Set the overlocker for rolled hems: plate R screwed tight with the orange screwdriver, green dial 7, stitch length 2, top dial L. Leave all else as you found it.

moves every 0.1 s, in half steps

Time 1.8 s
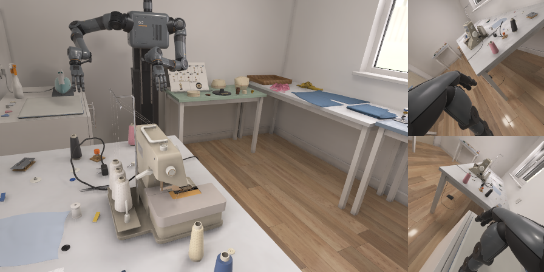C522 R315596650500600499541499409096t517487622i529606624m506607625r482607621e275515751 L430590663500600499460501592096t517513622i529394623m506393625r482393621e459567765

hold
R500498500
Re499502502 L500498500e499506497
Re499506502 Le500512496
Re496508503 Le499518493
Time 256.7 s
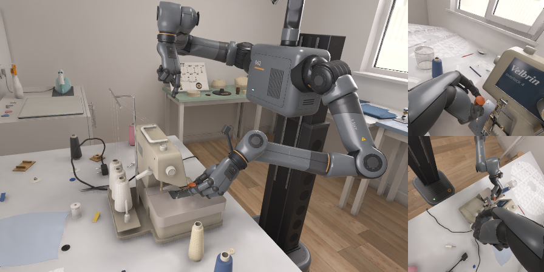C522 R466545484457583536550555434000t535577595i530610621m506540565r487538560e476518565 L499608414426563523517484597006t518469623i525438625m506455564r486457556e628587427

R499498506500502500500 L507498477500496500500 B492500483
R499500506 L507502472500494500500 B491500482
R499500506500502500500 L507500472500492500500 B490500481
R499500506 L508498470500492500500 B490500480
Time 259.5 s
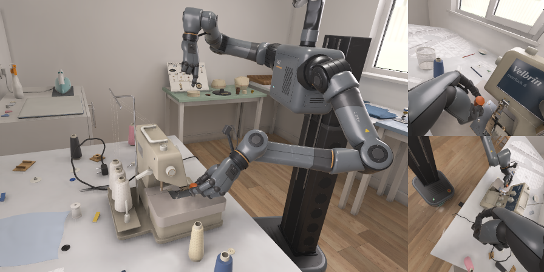C522 R485545535471583549525555421000t535577595i530610621m506540565r487538560e521518608 L500608413426564522516484597005t516468623i525438625m506455564r486457556e630581425

R501500498500498500500
hold
hold
hold
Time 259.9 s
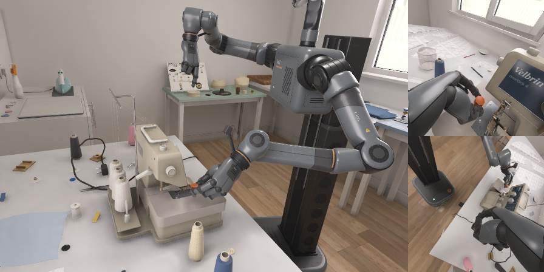C522 R485545535471583548526555421000t535577595i530610621m506540565r487538560e520518608 L501608413426564522516484598005t516468623i525438625m506455564r486457556e630581425

L505500504500488500500
L510500507498474499500
L509500509498468499500
L508500511500464500500
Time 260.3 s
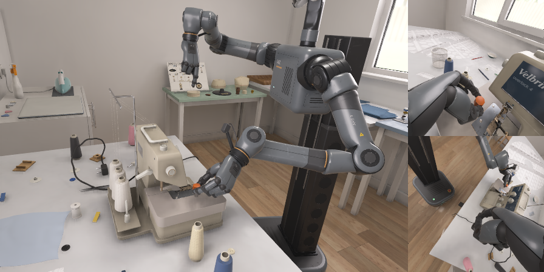C522 R485545534471583548526555421000t535577595i530610621m506540565r487538560e520518608 L503608413424564508497485599005t516468623i525438625m506455564r486457556e628586430

L508500511500462500500e470534534
L508500511500464500500e466530530
L506500510500464500500t506478492i498523490e462528533
L506500512498462499500e457528535
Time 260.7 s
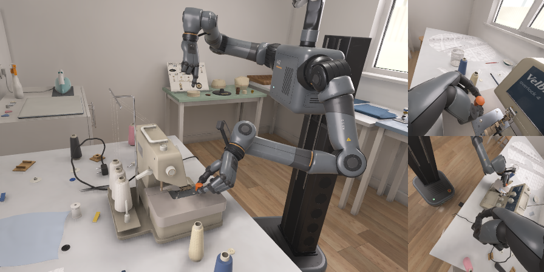C522 R485545534471583548526555421000t535577595i530610621m506540565r487538560e520518608 L504608415424564487470485594005t517469623i525438625m506455564r486457556e621593438

L505500513498462499500e454524535
L505500513500462500500e453524537
L504500511500462500500e451526550
L503500512500464500500e450526562
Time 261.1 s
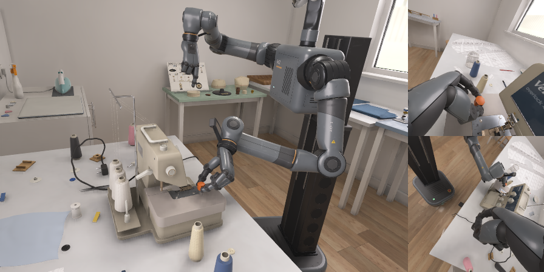C522 R485545534471583548526555421000t535577595i530610621m506540565r487538560e520518608 L506608417431564466445485582006t517469623i525438625m506455564r486457556e611598446

L502500514500464500500e448522566
L502500514500462500500e445514558
L500500513498462499500e443508553
L498500513498462499500
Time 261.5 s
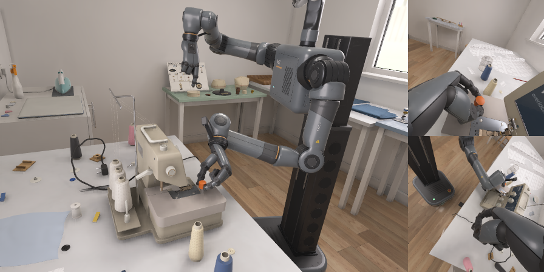C522 R485545535471583548526555421000t535577595i530610621m506540565r487538560e520518608 L506608419441564450427485567006t517469623i525438625m506455564r486457556e600601459

L498502513500462500500
L498500513500464500500
L498500513500464500500e444492537
L497498510500462500500e443488550
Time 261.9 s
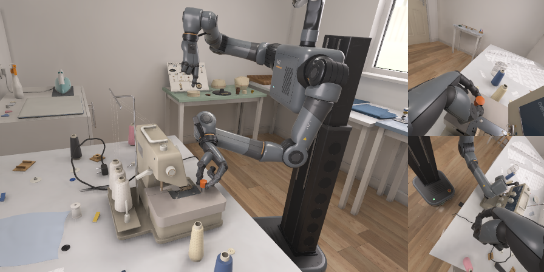C522 R485545534471583548526555421000t535577595i530610621m506540565r487538560e520518608 L507608421459564434410485541006t517469623i525438625m506455564r486457556e588600467

L497498512500466500500e444484560
L497500512500472500500e452482557
L498502508500482500500e472488535
L499500502e489496513
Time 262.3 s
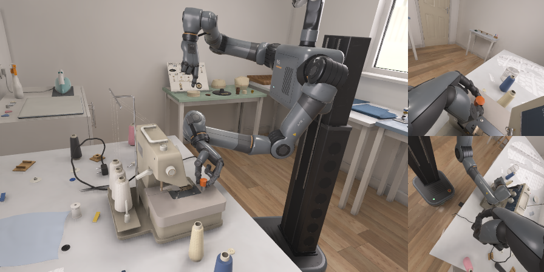C522 R485545535471583548526555421000t535577595i530610621m506540565r487538560e520518608 L506608423472564428404485525006t517469623i525438625m506455564r486457556e578597477

hold
hold
hold
hold
L484502497
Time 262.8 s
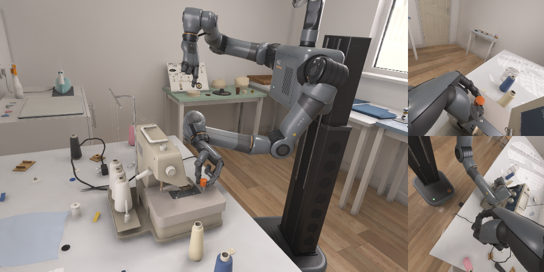C522 R485545534471583548526555421000t535577595i530610621m506540565r487538560e520518608 L506608422471564428404485525006t517469623i525438625m506455564r486457556e578597478

L470506494497500501500e475490483
L466506497e473490482
L472504502e478490490
L483504503
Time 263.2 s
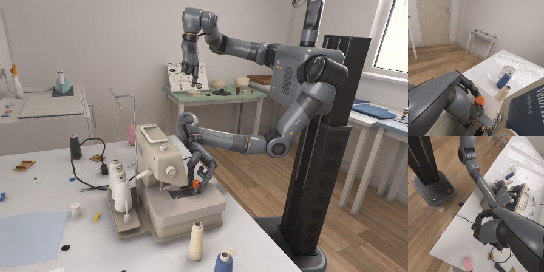C522 R485545534471583548526555421000t535577595i530610621m506540565r487538560e520518608 L500609422471563428404485525006t517469623i525438625m506455564r486457556e573595475

L495504502
L500506500
L500506500
hold
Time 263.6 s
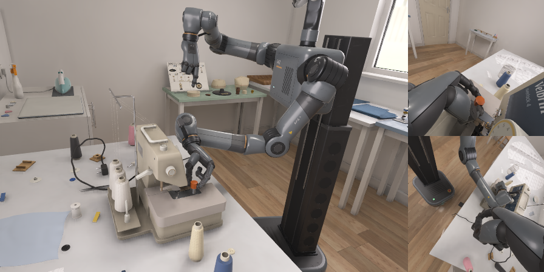C522 R485545534471583548526555421000t535577595i530610621m506540565r487538560e520518608 L499610422471563428404485525006t517469623i525438625m506455564r486457556e572595475

hold
hold
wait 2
L500502500
L500504500
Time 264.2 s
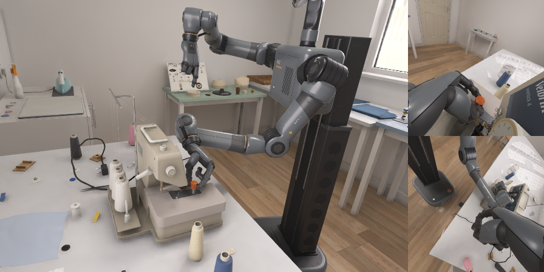C522 R485545534471583548526555421000t535577595i530610621m506540565r487538560e520518608 L499611422471563428404485525006t517469623i525438625m506455564r486457556e572595475

hold
hold
hold
hold
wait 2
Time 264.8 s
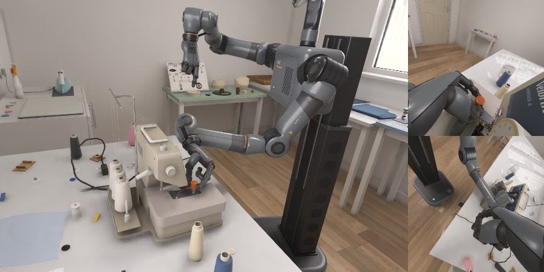C522 R485545535471583548526555421000t535577595i530610621m506540565r487538560e520518608 L499611422471562428404485525006t517469623i525438625m506455564r486457556e572595475

L501502498e503502490
L502502496502506501500e511506486
L502502496502510501500e515508487
L501502498501502498500
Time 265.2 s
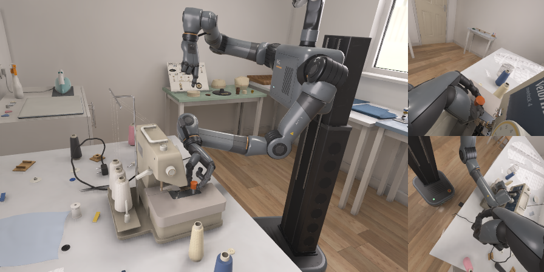C522 R485545535471583548526555421000t535577595i530610621m506540565r487538560e520518608 L499611422468563429405484529006t517469623i525438625m506455564r486457556e574596473

L499502497501494498500
L498502499500492500500
hold
L500500500
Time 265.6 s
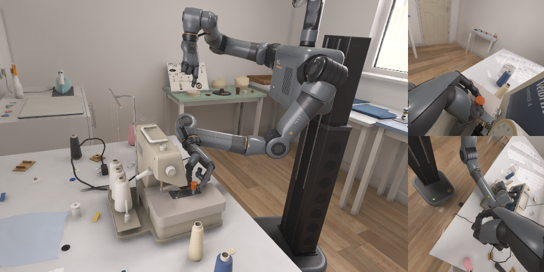C522 R485545535471583548526555421000t535577595i530610621m506540565r487538560e520518608 L499611422471563428404485525006t517469623i525438625m506455564r486457556e573595473

hold
hold
hold
L500502500
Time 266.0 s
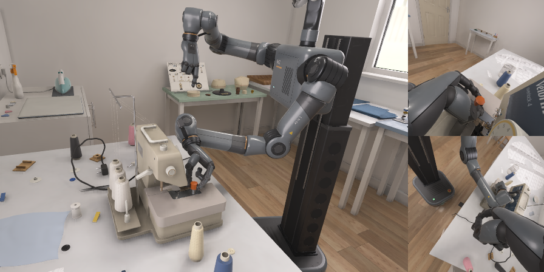C522 R485545535471583548526555421000t535577595i530610621m506540565r487538560e520518608 L499611422471563428404485525006t517469623i525438625m506455564r486457556e573595473

L500504500
hold
hold
hold
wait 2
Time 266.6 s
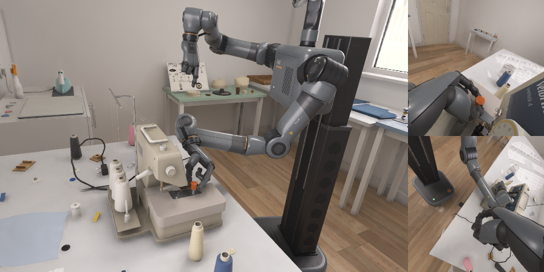C522 R485545535471583548526555421000t535577595i530610621m506540565r487538560e520518608 L499611422471563428404485525006t517469623i525438625m506455564r486457556e573595473

L500504500498510499500
L502504501496520498500
L504504500497524496500
L505502498499526497500e541516484
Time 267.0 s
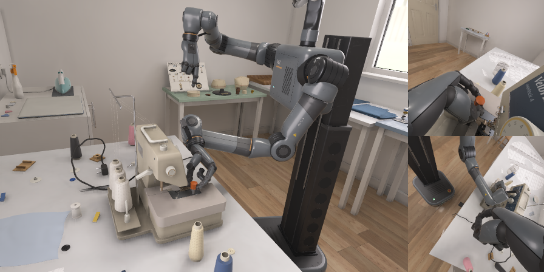C522 R485545535471583548526555421000t535577595i530610621m506540565r487538560e520518608 L499611422462562431408487538006t518469623i525438625m506455564r486457556e577597472

L504502497500528500500
L504504497502528501500
L505502498502526501500
L504502497500522500500t503478492
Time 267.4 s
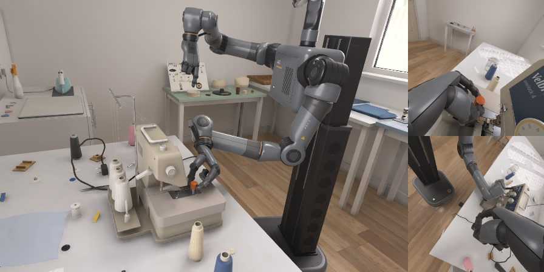C522 R485545535471583548526555421000t535577595i530610621m506540565r487538560e520518608 L500611422450562440417486555006t518469623i525438625m506455564r486457556e586600469

L501502498500514500500
hold
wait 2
L500504500
hold
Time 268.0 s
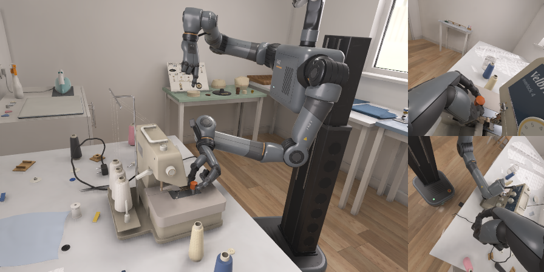C522 R485545535471583548526555421000t535577595i530610621m506540565r487538560e520518608 L500611422447562442420486558006t518469623i525438625m506455564r486457556e589601468

hold
L501502498500510496500
L501502498501520494500
L504502497500526496500
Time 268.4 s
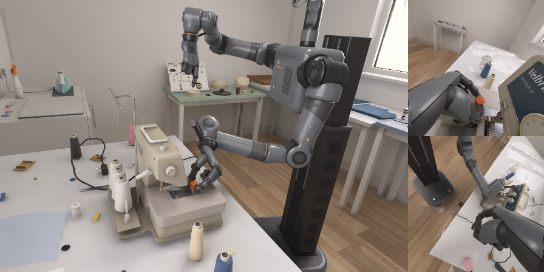C522 R485545535471583548526555421000t535577595i530610621m506540565r487538560e520518608 L500611422444563447425488565006t518469623i525438625m506455564r486457556e591601467

L504502495501528498500
L503502495501528498500e545504475
L503502495500528500500
L503502495500528500500e544498464
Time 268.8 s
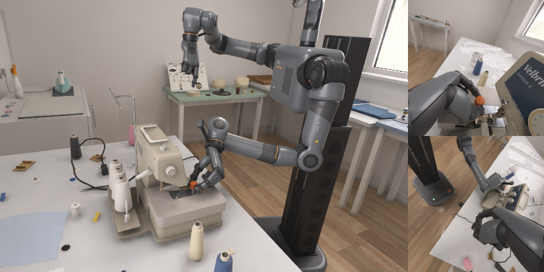C522 R485545535471583548526555421000t535577595i530610621m506540565r487538560e520518608 L500611421434563459440488579006t518469623i525438624m506455564r486457556e600602463

L503502495500524500500
L502502496500516500500t502478492i498522491
hold
hold
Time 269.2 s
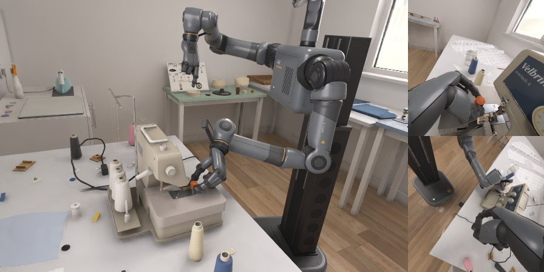C522 R485545535471583548526555421000t535577595i530610621m506540565r487538560e520518608 L500611421431563465447488584006t518470623i525439624m506455564r486457556e605602459

hold
hold
L501502498503508499500
L502502496503516499500
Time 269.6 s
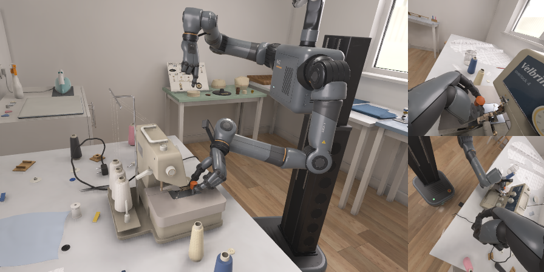C522 R485545535471583548526555421000t535577595i530610621m506540565r487538560e520518608 L500611421430564468450488586006t518470623i525439624m506455564r486457556e606602458

L503504495503520499500
L501504494502522501500e533494474
L501502494500522500500
L500504496500520500500
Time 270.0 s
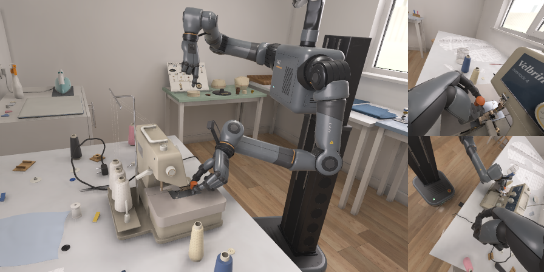C522 R485545535471583548526555421000t535577595i530610621m506540565r487538560e520518608 L500611421426564480464487592007t518470623i525439624m506455564r486457556e612600454

L500502496500512500500t501477492i498520491
hold
hold
hold
hold
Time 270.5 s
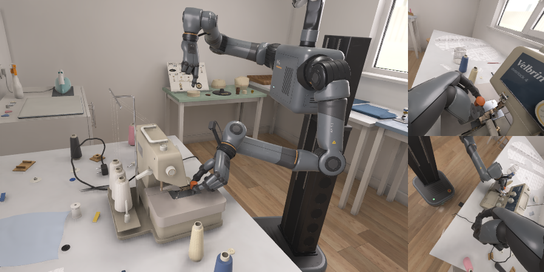C522 R485545535471583548526555421000t535577595i530610621m506540565r487538560e520518608 L500611421425563482467487593007t518471623i525440624m506455564r486457556e614600453

L499504497503506499500
L500504496504512497500
L500504496503514499500
L500504496502514501500
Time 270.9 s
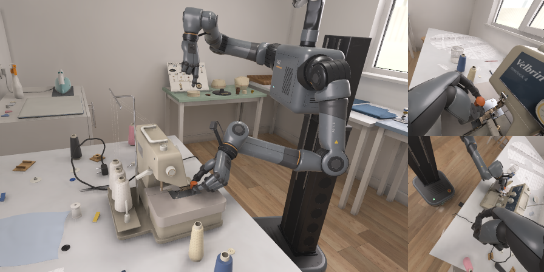C522 R485545535471583548526555421000t535577595i530610621m506540565r487538560e520518608 L500611420424564488473486595007t518471624i525440624m506455564r486457556e616599451

L500502496500514500500
L500502496500512500500t500475491i498518493
L501502498500508500500
L501502498
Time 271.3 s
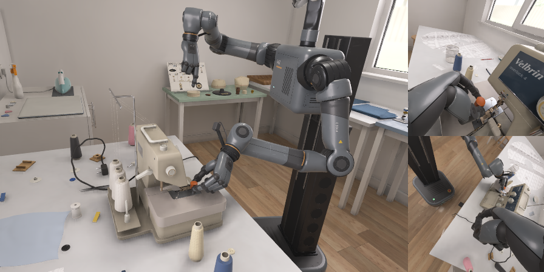C522 R485545535471583548526555421000t535577595i530610621m506540565r487538560e520518608 L500611420423564494480485597007t518472624i525440624m506455564r486457556e619598449

hold
hold
hold
L498502499502494496500t499478493i499515495
L497500501504488495500t498480494i499513496
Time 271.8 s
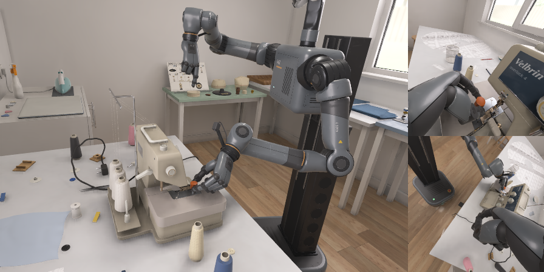C522 R485545535471583548526555421000t535577595i530610621m506540565r487538560e520518608 L500611420424564493478485596007t518472624i525440624m506455564r486457556e618599450

L497502501504484497500t498482494i499511496
L497502501501484498500t499483495i499510497
L500502500501488498500t500484495i499509497e482502505
L500502500500492500500t500485496
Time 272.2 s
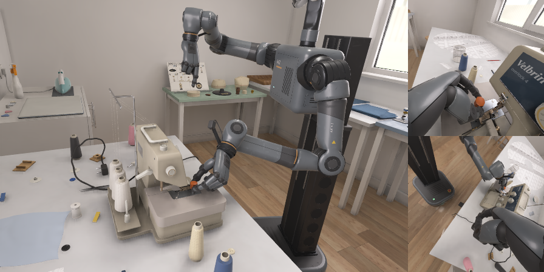C522 R485545535471583548526555421000t535577595i530610621m506540565r487538560e520518608 L500611420426566486467484593007t516471624i525440624m506455564r486457556e613600453

hold
Lt500486496i499509497
hold
Li499508497
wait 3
Lt500493498i500504499
Lt500501500i500501500
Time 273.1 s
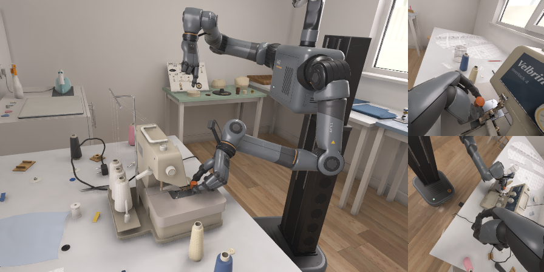C522 R485545535471583548526555421000t535577595i530610621m506540565r487538560e520518608 L500611420426565484466484593008t516471624i525439624m506455564r486457556e613600453

Li500499500
Lt500501500i500498500
Lt500501500i500497500
Lt500502500i500497500
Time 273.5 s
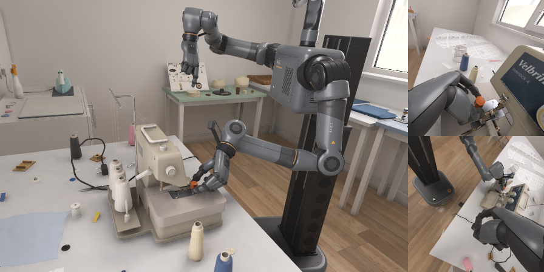C522 R485545534471583548526555421000t535577595i530610621m506540565r487538560e520518608 L500611420426565484466484593011t516473624i525436624m506455564r486457556e613600453

Lt501508500i501491501m500501504r500502504
L500498500t501511500i501488501m500500506r500503506
Li501490500m500500506r500502507
Lm500500506r500501506
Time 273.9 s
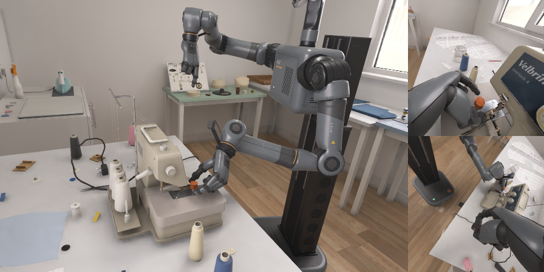C522 R485545534471583548526555421000t535577595i530610621m506540565r487538560e520518608 L500611420426565484466484593027t517484624i526425625m506455570r487460563e613600453

Li500498500m500501505
Lm500501504
Lm500500502r500500501
Lr500500501
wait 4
L500498500
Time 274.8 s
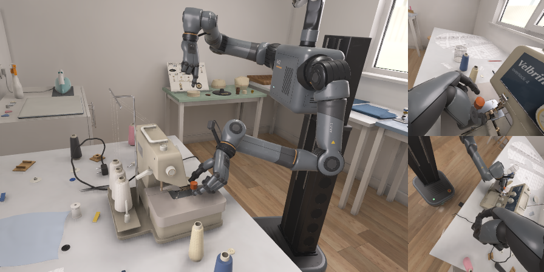C522 R485545534471583548526555421000t535577595i530610621m506540565r487538560e520518608 L500611420426565484466484593029t517485624i526423625m506456575r487460567e613600453

hold
L500498500
L500498500
hold
hold
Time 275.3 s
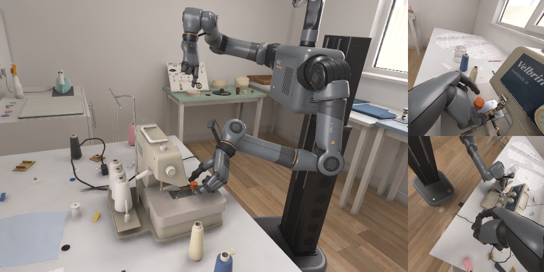C522 R485545534471583548526555421000t535577595i530610621m506540565r487538560e520518608 L500610420426565484466484593029t517485624i526423625m506456575r487460567e613600453

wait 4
R500502500 L500498500
R500510500e500510500 Le495510497
R500520500e500520500 L500498500e493520497
R500526500e500528500 Le490528497
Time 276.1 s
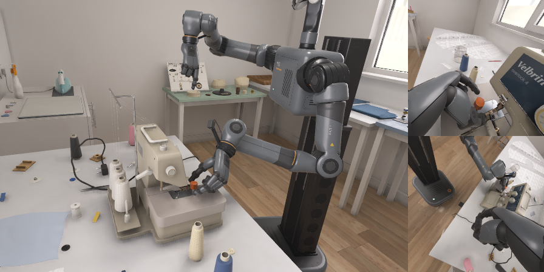C522 R485548534471583548526555421000t535577595i530610621m506540565r487538560e520520608 L500610420426565484466484593029t517485624i526423625m506456575r487460567e612602452

R500530500e500532500 Le487532498
R500534500e500534500 Le486536498
R500534500e500534500 Le484534497
R500528500e500530500 L500500500e487530496
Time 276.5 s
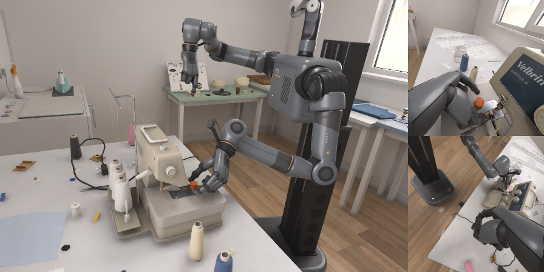C522 R485556534471583548526555421000t535577595i530610621m506540565r487538560e520527608 L500610420426565484466484593029t517485624i526423625m506456575r487460567e610609452

R500520500e500522500 Le490522497
R500512500e500514500 L500500500
hold
hold
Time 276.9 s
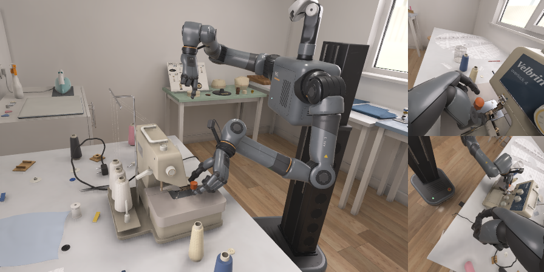C522 R484558534471583548526555421000t535577595i530610621m506540565r487538560e520530608 L500610420426565484466484593029t517485624i526423625m506456575r487460567e608613451

hold
hold
L498502504500488500500t500499500i500501500
L499500506499474502500
L498500508496466505500
